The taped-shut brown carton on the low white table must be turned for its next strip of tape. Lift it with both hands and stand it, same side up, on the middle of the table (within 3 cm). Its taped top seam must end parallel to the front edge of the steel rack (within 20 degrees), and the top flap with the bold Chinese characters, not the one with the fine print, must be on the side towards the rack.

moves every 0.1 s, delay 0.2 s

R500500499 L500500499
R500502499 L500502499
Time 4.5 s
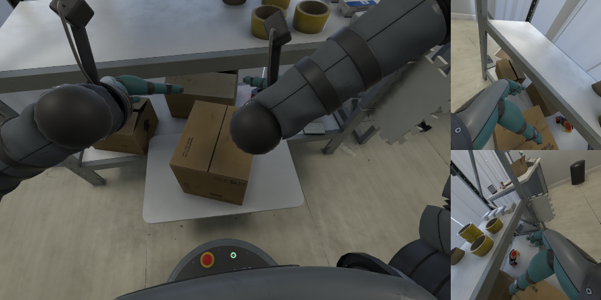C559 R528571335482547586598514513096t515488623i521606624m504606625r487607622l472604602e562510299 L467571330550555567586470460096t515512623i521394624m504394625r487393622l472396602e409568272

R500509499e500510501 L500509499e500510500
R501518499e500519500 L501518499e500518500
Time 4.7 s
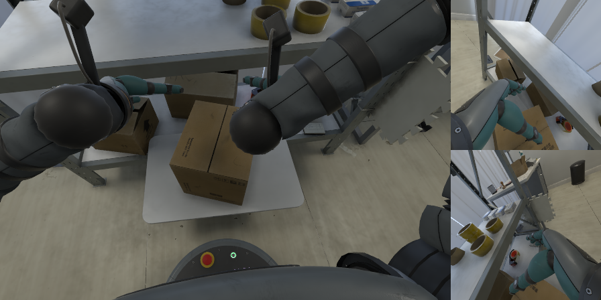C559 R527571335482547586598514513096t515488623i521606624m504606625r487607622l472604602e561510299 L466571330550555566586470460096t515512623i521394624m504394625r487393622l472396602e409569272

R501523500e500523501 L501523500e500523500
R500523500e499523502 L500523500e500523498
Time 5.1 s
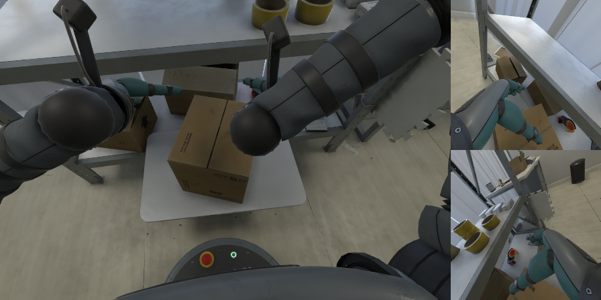C559 R527572335482547586598514513096t515488623i521606624m504606625r487607622l472604602e561511300 L467572330550555566586470460096t515512623i521394624m504394625r487393622l472396602e409569272

Re503510497 L500506499e501509503
R501500499
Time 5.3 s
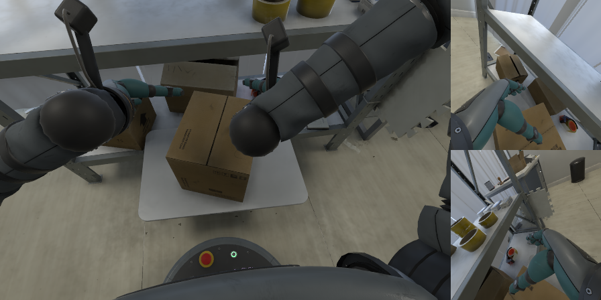C559 R527571335482547586598514513096t515488623i521606624m504606625r487607622l472604602e561510300 L466571330550555566586470460096t515512623i521394624m504394625r487393622l472396602e409569272

L501499499
hold
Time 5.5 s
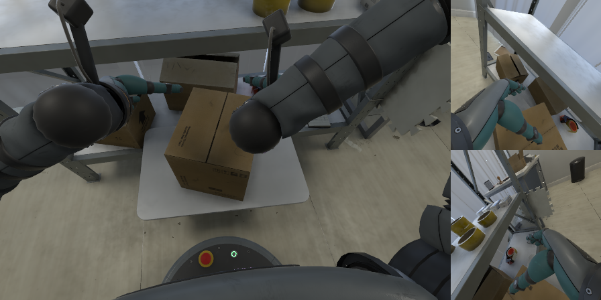C559 R528570335482547586598514513096t515488623i521606624m504606625r487607622l472604602e562510299 L466570330550555566586470460096t515512623i521394624m504394625r487393622l472396602e409568273

hold
hold
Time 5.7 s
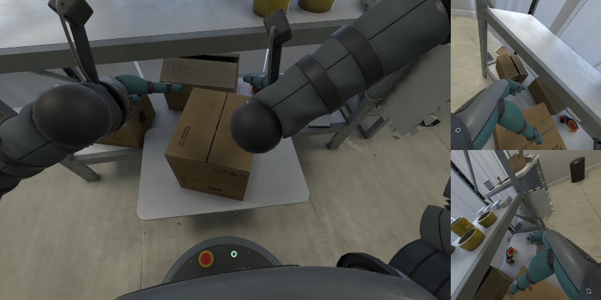C559 R528570335482547586598514513096t515488623i521606624m504606625r487607622l472604602e562510299 L467570330550555566586470460096t515512623i521394624m504394625r487393622l472396602e409568273

Rt517509502i501507497m500503500r500501500
Rt548539497i502520490m500516497r499508497l499502499
R500500499t558569479i504529482m500529491r498521491l496506496
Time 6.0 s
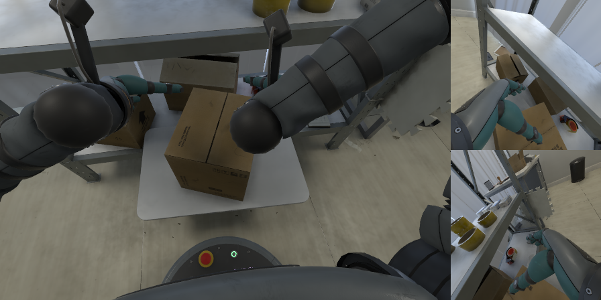C559 R528570335482547586598514513096t516488623i521606624m504606625r487607622l472604602e562510299 L467570330550555566586470460096t515512623i521394624m504394625r487393622l472396602e409568273

Rt535587459i505530476m500537482r497525486l492512490
Rt497577456m501528481r496525482l491514488
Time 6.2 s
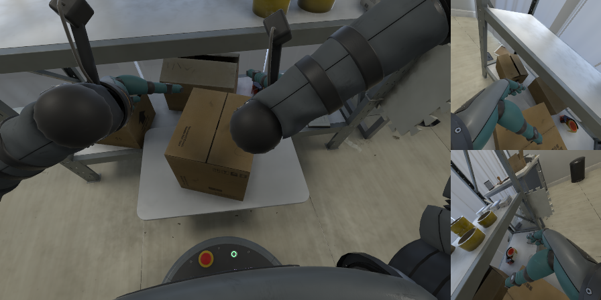C559 R528570335482547586598514513092t551511624i522618618m504618624r487612620l471606602e562510299 L467570330550555566586470460096t515512623i521394624m504394625r487393622l472396602e409568273

Rt481547472r497516487l492513487
Rt482520490m500506493r498510490
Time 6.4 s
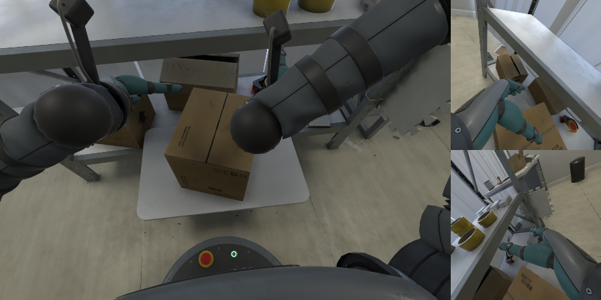C559 R528570335482547586598514513066t579555604i525634607m504638616r485627613l468610599e562510299 L467570330550555566586470460096t515512623i521394624m504394625r487393622l472396602e409568273

Rt489507498
Rt494504498
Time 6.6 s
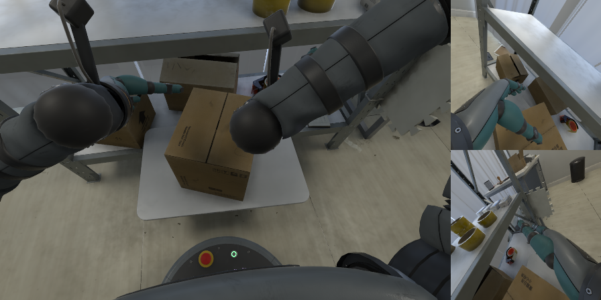C559 R528570335482547586598514513032t564599576i526640601m505651604r483642601l461621588e562510299 L467570330550555566586470460096t515512623i521394624m504394625r487393622l472396602e409568273

Rt496502499l500501499 Lt517491502i501493497m500497500
Rt500500499 Lt548461497i502480490m500484497r499493498l499498499
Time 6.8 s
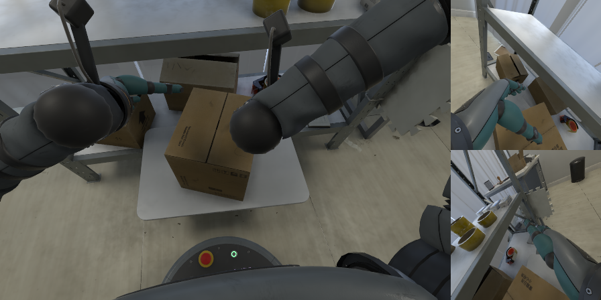C559 R528570335482547586598514513029t558602575i527640601m504653602r482644598l460622586e562510299 L467570330550555566586470460096t515512623i521394624m504394625r487393622l472396602e409568273

Rt501500500l500501499 Lt558431479i504471482m500471491r498479491l496494496
Rt500501500 Lt535413459i505470476m500463482r497474486l492488490
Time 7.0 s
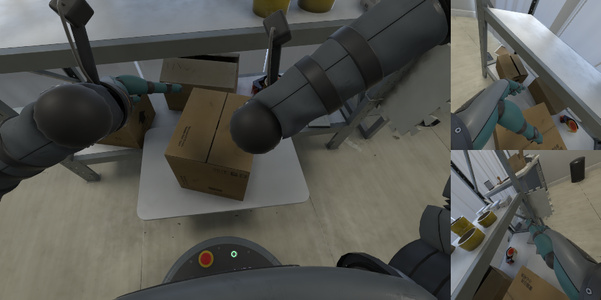C559 R528570335482547586598514513028t556604574i527640601m504653602r482644597l460623586e562510299 L467570330550555566586470460096t526507625i522391623m504391625r487393621l472396602e409568273

Lt497423456m500472481r496474481l491486488
Lt481453472l492487487
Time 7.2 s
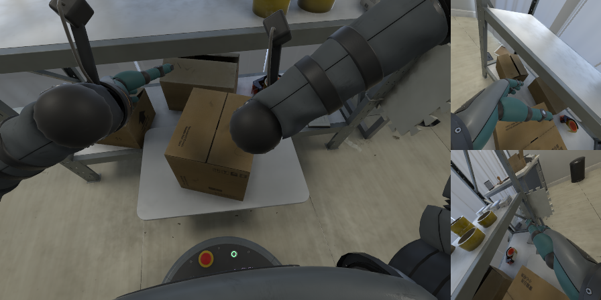C559 R528570335482547586598514513028t557603574i527640601m504653602r482644597l460623585e562510299 L467570330550555566586470460076t573461613i524370611m504370619r486378616l469392600e409568273

Rt495502501 Lt481480490m501494493r498491491
Rt493502501 Lt488493498r499496496
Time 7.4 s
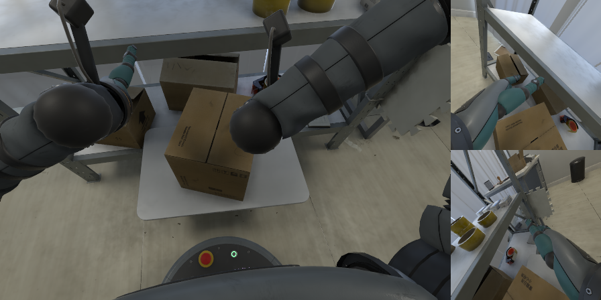C559 R528570335482547586598514513028t557603574i527640601m504653602r482644597l460623585e562510299 L467570330550555566586470460038t572409580i526360602m504351606r483362604l463383592e409568273

R500501500t499500500 L500501500t494496498m500498499
R501509504497498502500t502499500 L499507504497502498500r500499499l500499499
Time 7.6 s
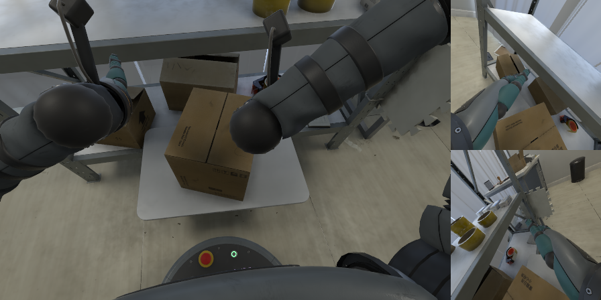C559 R528570335482547586598514513028t555604574i527640601m504653602r482644597l460623585e562510299 L467570330550555566586470460030t560399576i527360601m504348603r482357599l460378587e409568273

R503518508494495505500t498501500i500503496 L498516509493505497500t499499499
R503528510492493508500t497501500 L497524514491507495500l500499499
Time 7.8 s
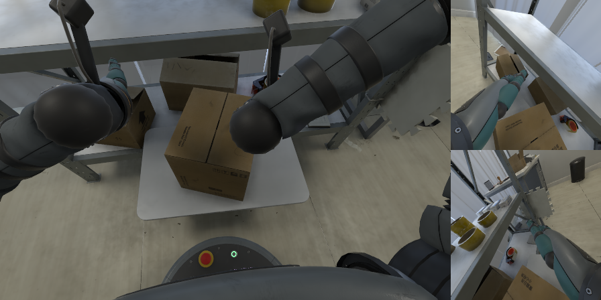C559 R527571335481548586598514514028t555604574i527640601m504653602r482644597l460623585e563511299 L467571330551556566586470459029t556396574i527360601m504346601r482356598l460377586e409569272

R502535511490492509500t500501500 L496530517490509494500t501501500m500500499
R501539511490491510500 L496534518489510494500m500501500
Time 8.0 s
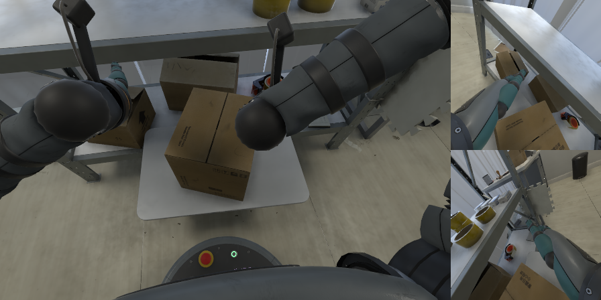C559 R528576338475551582597520517027t554604575i526640601m504653602r482644597l460623585e568514299 L466575333555558560583465458028t556396574i527360601m504346602r482355598l460377585e407570269

R500542509491491512500t502499500e531534500 L497536517489511494500t500500501i500497496
R498545506493491513500t501500500e529540500 L498539516491511493500
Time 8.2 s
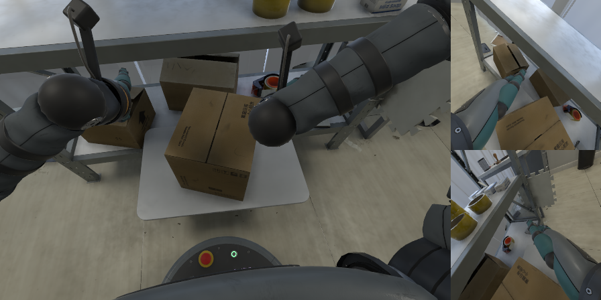C559 R528585340466555576594528521027t554604574i526640601m504653602r482644597l460623585e574519300 L466583336562560551578457455028t556396574i527360601m504347602r482355597l460377585e406572266

R497546504494491513500e526542497 L498541514492512493500m500499500
R495547501496490513500e521541495 L499544512492512493500
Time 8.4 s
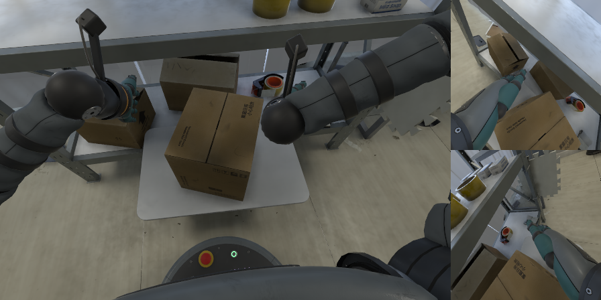C559 R527595342456556570589538525028t555604574i526640601m504653602r482645597l460623585e580528300 L465591340569560540572449452028t556396574i526360601m504347602r482355597l460376585e406574264

R494548500497491513500t498501500e517541494 L502546511493512493500
R494548497497491512500t496501500e514541492 L505547509494511492500e507509502
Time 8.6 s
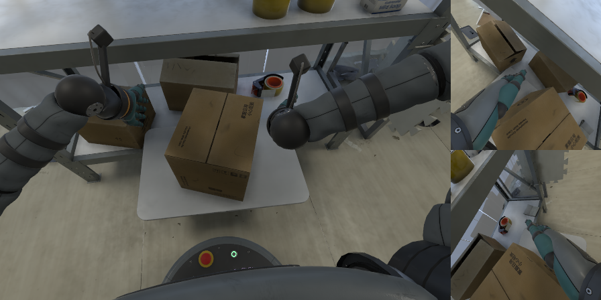C559 R526605343446554564583548530028t556604574i526640601m504653602r482645597l460623585e585537298 L465601342576558530564442449029t556396575i526360601m504346601r482355597l460376585e406577263

R495548494498491512500 L507547506495510492500e513513504
R495547491498492512500t502499500e507536491 L509546503495509492500
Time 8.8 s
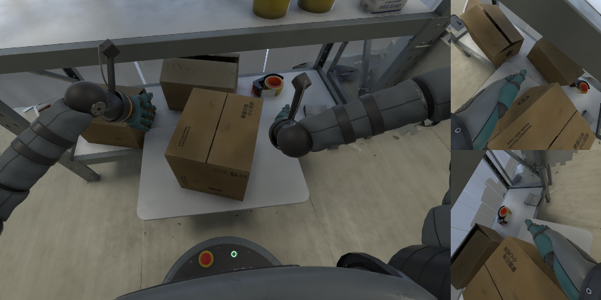C559 R524615342436550559575556534028t555604574i526640601m504653602r482645597l460623585e588545297 L466610344581555520556436447029t556396575i526360601m504346602r482355597l460376585e408578264

R496546490498493510500t503499500e505538489 L511546501495508491500
R498537491499494508500e501529492 L511537500496506493500
